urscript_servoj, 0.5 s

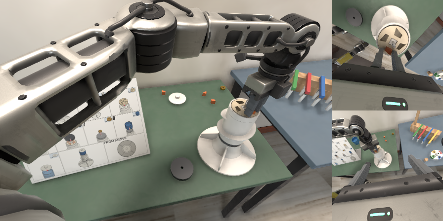R joints 49 62 2 116 -85 96 2, 420 -291 490, 59 49 -65, 64 -77 0, 110. L joints 95 -8 -100 49 -80 85 110, 519 -64 252, 0 0 -100, 80 -59 0, 24. Torso joints 406. Base. Head 23 45. Camera 115 32 581, 65 28 -71, 40 -92 0
servoj([0.8627, 1.0907, 0.0266, 2.0281, -1.4821, 1.6769, 0.0279]) # right
rq_move(0) # right
servoj([1.6547, -0.1345, -1.7395, 0.8578, -1.3939, 1.4908, 1.9124]) # left
rq_move(198) # left
set_torso([0.406])
set_base([0.000, 0.000, 0.0000])
set_head([0.4069, 0.7850])

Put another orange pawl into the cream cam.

servoj([1.7669, -0.0614, -1.6833, 1.0556, -1.3441, 1.5607, 2.0391]) # left
